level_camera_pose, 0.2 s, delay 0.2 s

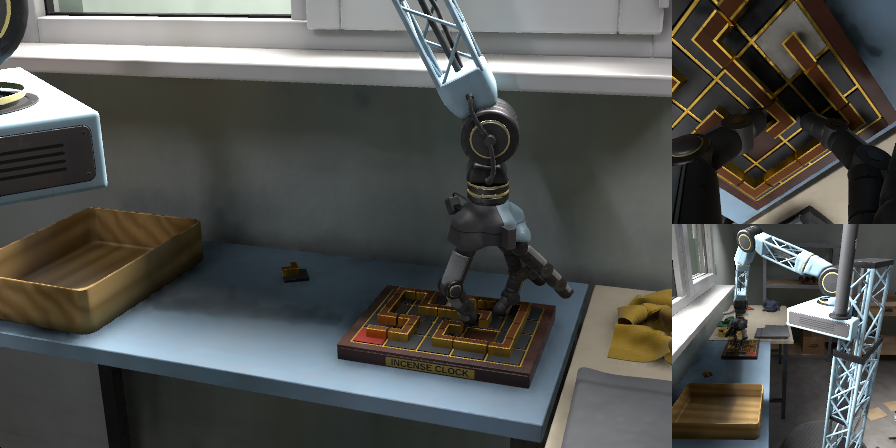R 208 573 1243, 1 100 5, 92 -3 40, 33, tips 0 -29 176, 30 120 161, 0 26 178, -30 124 157. Camera 624, -1 33 94, 100 3 0
R552643561501600505592497540033t500500500i500500500m500500500r500500500

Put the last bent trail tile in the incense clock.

R550639562501600506592497539033i500505496
